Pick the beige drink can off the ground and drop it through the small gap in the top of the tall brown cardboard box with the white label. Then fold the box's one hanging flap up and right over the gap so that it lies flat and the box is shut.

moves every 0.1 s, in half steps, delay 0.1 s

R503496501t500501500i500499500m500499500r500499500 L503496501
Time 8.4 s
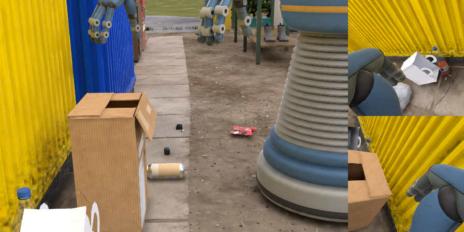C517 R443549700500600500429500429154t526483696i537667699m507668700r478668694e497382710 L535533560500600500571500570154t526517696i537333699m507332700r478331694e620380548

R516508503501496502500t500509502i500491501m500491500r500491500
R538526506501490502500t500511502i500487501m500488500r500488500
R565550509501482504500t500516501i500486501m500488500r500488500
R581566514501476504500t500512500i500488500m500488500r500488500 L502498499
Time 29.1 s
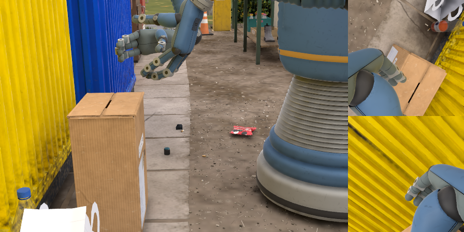C517 R466557667474515405403498526129t526497698i537652700m507652700r478653694e499457757 L474548608413529540483407531154t526518696i537339700m507332700r478332694e623508549

hold
hold
hold
hold
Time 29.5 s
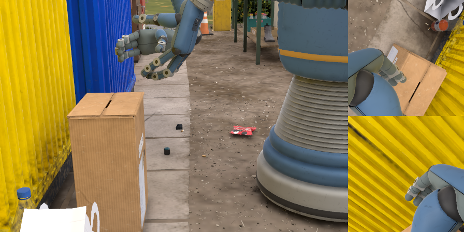C517 R466557667474515405403498526129t526497698i537652700m507652700r478653694e499457757 L474548608413529540483406531154t526518696i537339700m507332700r478332694e623508548

hold
hold
hold
hold
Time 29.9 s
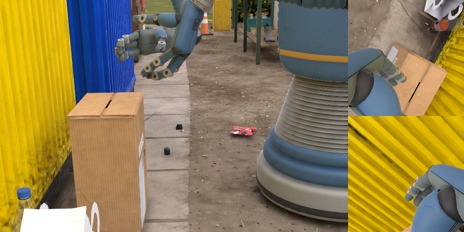C517 R466557667474515405403498526129t526497698i537652700m507652700r478653694e499457757 L474548608413529540483406531154t526518696i537339700m507332700r478332694e623508548

hold
hold
hold
hold
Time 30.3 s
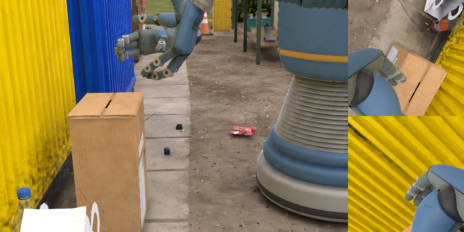C517 R466557667474515405403498526129t526497698i537652700m507652700r478653694e499457757 L474548608413529540483406531154t526518696i537339700m507332700r478332694e623508548

done
